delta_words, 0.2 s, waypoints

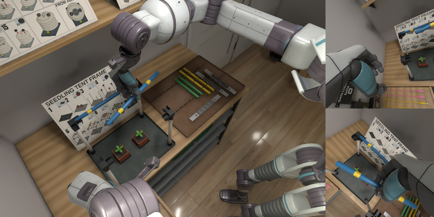R -113 601 476, 35 89 -28, -74 45 51, 9, tips 21 45 152, 33 74 154, 8 74 153. L -160 566 113, 0 100 0, 92 0 -39, 36, tips 21 -30 154, 34 -86 155, 9 -86 154. Base. Camera 1003, -1 82 57, 100 1 0

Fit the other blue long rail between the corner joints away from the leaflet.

R right 3 down 12 near 53 cw 7 tipright 1 close 9t505533485i497484493m499483492 L right 0 tipaway 0 close 1t500501500i500499500m499500500 B500500500
